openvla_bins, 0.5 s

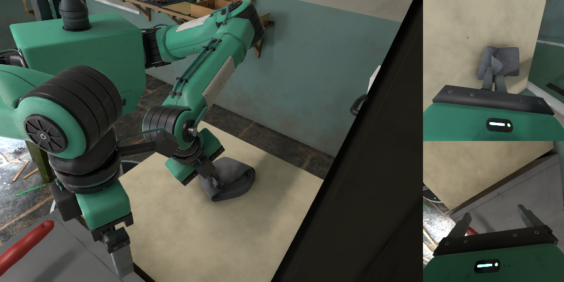R -147 133 406, -6 78 63, 56 55 -62, 109. L -1 78 652, 33 49 81, 74 -66 9, 7. Base. Camera 1399, 6 -78 -63

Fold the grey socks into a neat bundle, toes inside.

128 128 128 128 128 128 252 118 133 123 126 127 131 80 128 128 128
